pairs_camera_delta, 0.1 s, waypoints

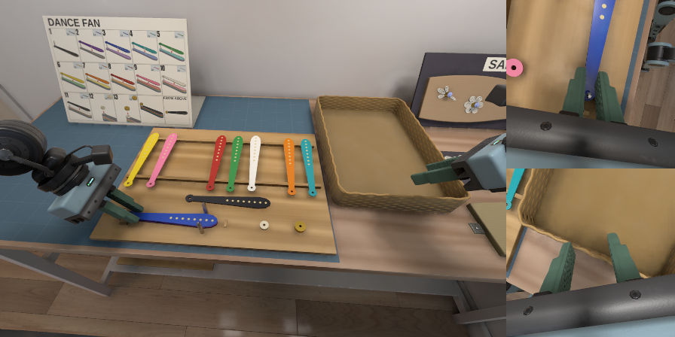R 330 9 402, -27 23 94, 86 -39 34, 39. L -248 92 442, 47 60 65, -6 76 -65, 13. Base. Camera 432, 0 -65 -76

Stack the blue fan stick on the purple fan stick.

R: position x=+0 y=+0 z=+1 rotation rx=+0.5 ry=-0.7 rz=-0.2 | L: position x=+0 y=+3 z=+3 rotation rx=+0.0 ry=-0.1 rz=+0.1 grip=-3 | base forward=+0 left=+0 turn_left=+0.0
